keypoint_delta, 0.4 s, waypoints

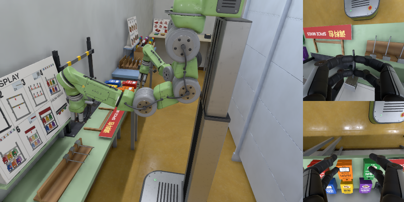R -44 577 1382, -17 99 2, -13 0 -99, 79, tips 18 -48 147, 18 47 147, -18 47 147, -18 -47 147. L -297 531 798, 1 94 34, -15 33 -93, 0, tips 18 7 130, 18 -7 130, -18 -7 131, -18 8 131. Base. Camera 698, 3 47 88, 100 -6 0

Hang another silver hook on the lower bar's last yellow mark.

R500500500500500505499500496t500500500i500501499m500501499r500500500 L482469611501499502501498502t500493495i500513492m500514491r500485490 B500500500
